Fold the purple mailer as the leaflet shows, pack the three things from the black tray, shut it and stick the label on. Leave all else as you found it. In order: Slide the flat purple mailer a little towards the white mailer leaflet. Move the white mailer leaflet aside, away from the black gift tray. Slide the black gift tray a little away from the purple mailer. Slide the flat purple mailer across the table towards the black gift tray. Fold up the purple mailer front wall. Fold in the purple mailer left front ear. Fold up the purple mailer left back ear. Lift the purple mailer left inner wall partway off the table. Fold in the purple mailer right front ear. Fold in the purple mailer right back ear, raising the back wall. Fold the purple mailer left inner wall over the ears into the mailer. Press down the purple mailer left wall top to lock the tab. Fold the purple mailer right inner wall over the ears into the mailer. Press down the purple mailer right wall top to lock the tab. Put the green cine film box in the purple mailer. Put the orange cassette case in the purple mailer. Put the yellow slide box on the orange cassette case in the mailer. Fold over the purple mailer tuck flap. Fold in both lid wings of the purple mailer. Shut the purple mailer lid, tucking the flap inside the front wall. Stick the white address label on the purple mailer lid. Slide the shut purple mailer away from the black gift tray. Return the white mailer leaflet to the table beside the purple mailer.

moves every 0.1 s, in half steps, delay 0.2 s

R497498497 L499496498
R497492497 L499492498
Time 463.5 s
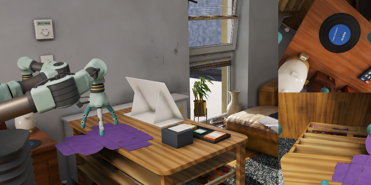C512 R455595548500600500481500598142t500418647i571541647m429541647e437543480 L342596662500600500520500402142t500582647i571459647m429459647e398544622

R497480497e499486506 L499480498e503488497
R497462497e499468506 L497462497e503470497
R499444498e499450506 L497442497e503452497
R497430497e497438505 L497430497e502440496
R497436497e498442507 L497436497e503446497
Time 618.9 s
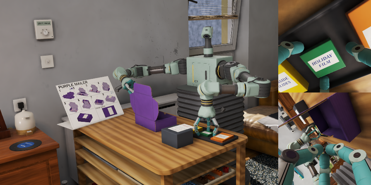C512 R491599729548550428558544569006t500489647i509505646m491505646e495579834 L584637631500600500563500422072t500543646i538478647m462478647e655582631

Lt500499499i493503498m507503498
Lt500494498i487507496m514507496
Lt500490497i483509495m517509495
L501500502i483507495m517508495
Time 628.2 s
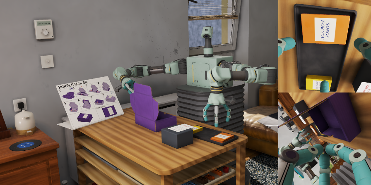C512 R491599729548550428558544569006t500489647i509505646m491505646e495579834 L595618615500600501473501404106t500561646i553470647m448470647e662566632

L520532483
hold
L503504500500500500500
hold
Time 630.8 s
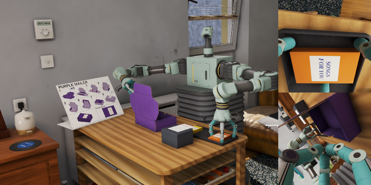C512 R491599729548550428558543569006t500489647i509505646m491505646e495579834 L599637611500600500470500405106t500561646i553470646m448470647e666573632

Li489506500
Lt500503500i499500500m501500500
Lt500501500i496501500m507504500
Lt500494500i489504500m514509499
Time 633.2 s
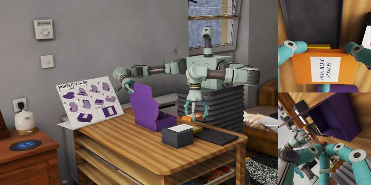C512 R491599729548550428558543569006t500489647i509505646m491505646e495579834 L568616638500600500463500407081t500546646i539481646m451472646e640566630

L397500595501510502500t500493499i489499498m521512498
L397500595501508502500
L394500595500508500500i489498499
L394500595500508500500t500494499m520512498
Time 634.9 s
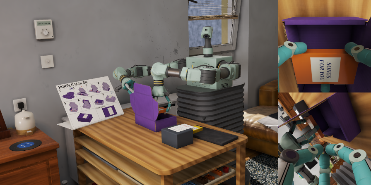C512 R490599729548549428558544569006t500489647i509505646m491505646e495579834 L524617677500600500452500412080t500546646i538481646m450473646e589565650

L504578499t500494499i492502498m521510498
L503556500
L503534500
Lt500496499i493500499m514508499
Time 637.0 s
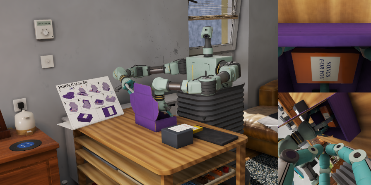C512 R490600729548549428558544569006t500489647i509505646m491505646e495579834 L525637677500600500452500412104t500560647i552470646m448470646e590579649

L507398496t500497500i495503501m504502500
L534406482500494500500t500489500i488506501m511506500
L567434462500486500500i489506500m511506500
L599466444500470500500t500492500i496502500m509505500
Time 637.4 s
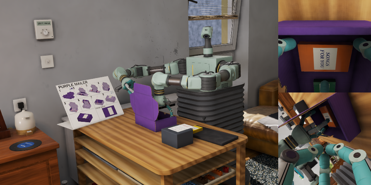C512 R490600729549549428558544569006t500489647i509505646m491505646e495579834 L525625677500600500452500412100t500558647i550472647m450471646e591569648

L614484434500458500500t500495500i496502500
L623494432502448499500t500496500
L624498431502444499500t500501499i492505499m506504499e618518449
L624498431502442499500t500499500i499501500m501500500e626516455
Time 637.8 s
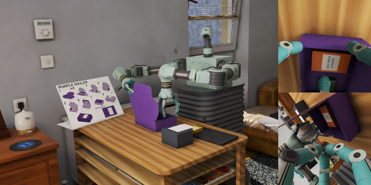C512 R490599729549549428558544569006t500489647i509505646m491505646e495579834 L537618669499600500464499407080t500548647i542476647m459476646e602567641

L624500431500442500500t500499500
L621514433500444500500
L609528441500452500500
L576538457499468498500m499500500
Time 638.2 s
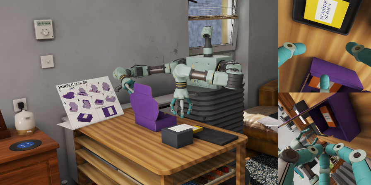C512 R490600729548549428558544569006t500489647i509505646m491505646e495579834 L557618658499600500495500400074t500547647i538478647m462478646e623570633

L542540478
L515530493499494498500
hold
hold
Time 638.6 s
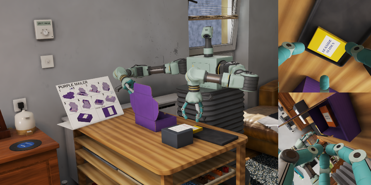C512 R491599729548550428558544569006t500489647i509505646m491505646e495579834 L571622650499600500517500401075t500546647i539477647m461477646e639573630

hold
hold
L501530502500502500500
L500556500500504500500
L500566500
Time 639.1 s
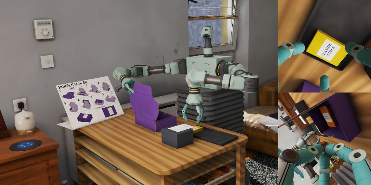C512 R491599729548550428558544569006t500489647i509505646m491505646e495579834 L572624650500600499517500402075t500546647i539477647m461477646e639574630

L500554500
hold
L503516500
L508506494
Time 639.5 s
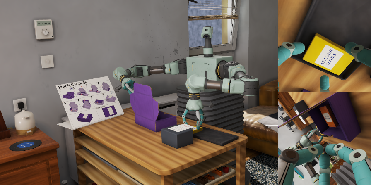C512 R490600729548550428558543569006t500489647i509505646m491505646e495579834 L571633649500600500516500401075t500546647i539477647m461477646e639579631

L514502486
L517502480
L519502479
L511510491
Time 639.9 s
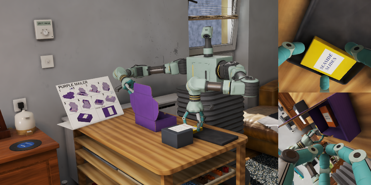C512 R490599729548550428558544569006t500489647i509505646m491505646e495579834 L572634648500600500515500401075t500546647i539477647m461477646e641580631

L503518500
L498518507
hold
hold
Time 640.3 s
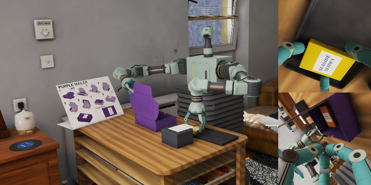C512 R491599729548550428558544569006t500489647i509505646m491505646e495579834 L574635646500600500516500401075t500546647i539477647m460477646e643580631

hold
Lt500496500i496502500m503502500
Lt500488500i489506500m510506500
Lt500488500m510506500
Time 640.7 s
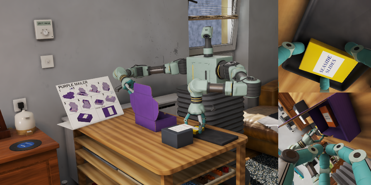C512 R490599729548550428558544569006t500489647i509505646m491505646e495579834 L574637647500600500516500401074t500545647i539478647m461477646e642581631

Lt500493500i491505500m510506500
Lt500497498i495503498m505503498
Lt500492497i489507496m512507496
Lt500487496i484509494m517510494
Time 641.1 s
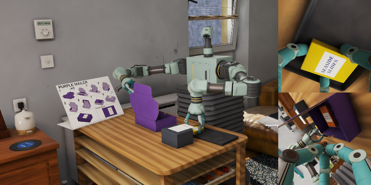C512 R491599729548550428558544569006t500489647i509505646m491505646e495579834 L574637647500600500516500401062t500538647i533481648m466480647e642581631

hold
Li485507495
Li485506495
L500502503m516510495
L492502515
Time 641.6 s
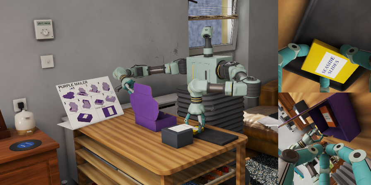C512 R490599729548550428558544569006t500489647i509505646m491505646e495579834 L574637647500600500516500401059t500537646i532483646m466480646e642581631

L480502529
L472500539
L469500544
L469500541
L474500537
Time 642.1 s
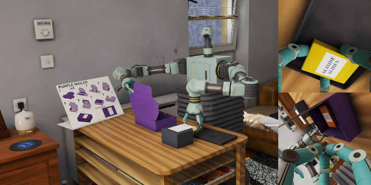C512 R491599729548550428558544569006t500489647i509505646m491505646e495579834 L570637651500600500516500401059t500537646i531483646m466481646e637582631

L482490525
L495476512
L500444503
L498416501i486505496
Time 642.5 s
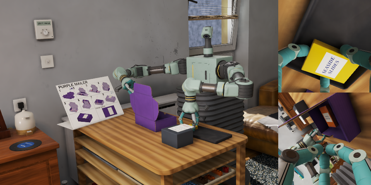C512 R490600729548550428558543569006t500489647i509505646m491505646e495579834 L566637656500600499516499401059t500537646i531483646m466481646e633582632

L477402514500504500500
L450406528500506500500
L419432546502510499500
R501502502 L397460557500510500500
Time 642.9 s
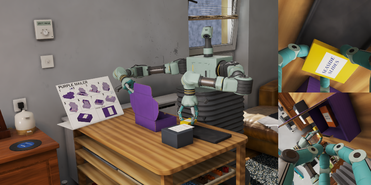C512 R491599729548550428558544569006t500489647i509505646m491505646e495579834 L565625657500600499515500401059t500537646i531482646m466481646e631576632

L383484566500510500500
L379494567500510500500
L377496568501510502500
L379498567501510502500
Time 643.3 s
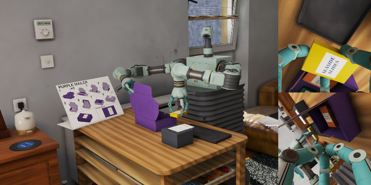C512 R490600729548550428558543569006t500489647i509505646m491505646e495579834 L548616666500600500509500400059t500537646i531482646m466481646e608569638

L390500562500510503500
L408500552
L442500533498504501500
L472500516
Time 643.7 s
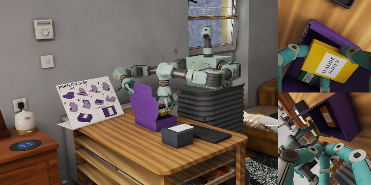C512 R490600729548550428558544569006t500489647i509505646m491505646e495579834 L528616677500600500504500400059t500537646i531482646m466481646e590568649

L493500504
Li485504497m516511495
hold
hold
